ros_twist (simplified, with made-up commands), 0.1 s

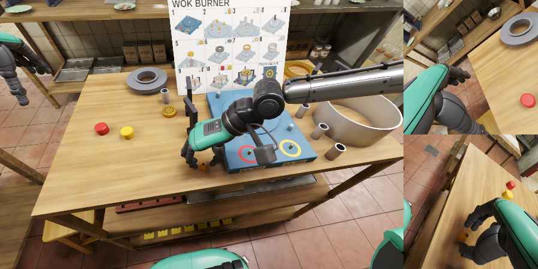R 362 -66 35, -2 0 -100, 17 99 0, 30, tips 15 24 124, 23 68 126, 6 70 125, -10 40 66, -21 39 60. L 542 298 178, 0 0 -100, -100 -1 0, 96, tips 15 12 123, 21 -106 124, 4 -106 125, -13 -107 122, -28 -104 102. Base. Head -10 42. Camera 148 -14 422, 61 -13 -78, -17 -99 3

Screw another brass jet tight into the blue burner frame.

right_twist: {linear: {x: -0.003, y: 0.002, z: -0.042}, angular: {x: 0.00, y: 0.00, z: 0.00}}
right_gripper: {position: 0.021}
right_thumb: {thumb_x: 0.000, thumb_y: 0.011, thumb_z: 0.000}
right_index: {index_x: 0.000, index_y: -0.020, index_z: 0.000}
right_middle: {middle_x: 0.000, middle_y: -0.017, middle_z: 0.000}
right_ring: {ring_x: 0.000, ring_y: 0.000, ring_z: 0.000}
right_little: {little_x: 0.000, little_y: 0.000, little_z: 0.000}
left_twist: {linear: {x: 0.000, y: 0.000, z: 0.000}, angular: {x: 0.00, y: 0.00, z: 0.00}}
left_gripper: {position: 0.096}
left_thumb: {thumb_x: 0.000, thumb_y: 0.000, thumb_z: 0.000}
left_index: {index_x: 0.000, index_y: 0.000, index_z: 0.000}
left_middle: {middle_x: 0.000, middle_y: 0.000, middle_z: 0.000}
left_ring: {ring_x: 0.000, ring_y: 0.000, ring_z: 0.000}
left_little: {little_x: 0.000, little_y: 0.000, little_z: 0.000}
cmd_vel: {linear: {x: 0.000, y: 0.000}, angular: {z: 0.00}}
head: {pan: 0.00, tilt: 0.00}
